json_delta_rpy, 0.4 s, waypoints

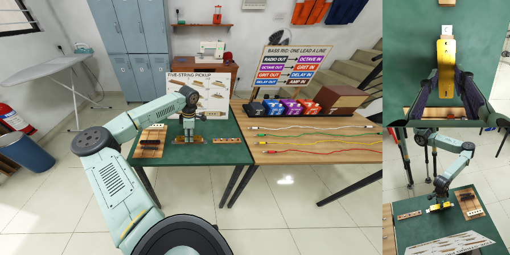R 721 -78 42, 0 0 -100, -99 14 0, 35. Base. Camera 238 -13 549, 73 -12 -67, -16 -99 0

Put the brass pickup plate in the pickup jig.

{"arm": {"position": {"x": -0.6, "y": 0.5, "z": -13.5}, "rotation": {"roll": -0.1, "pitch": 0.0, "yaw": 0.0}, "grip": 0.00}}
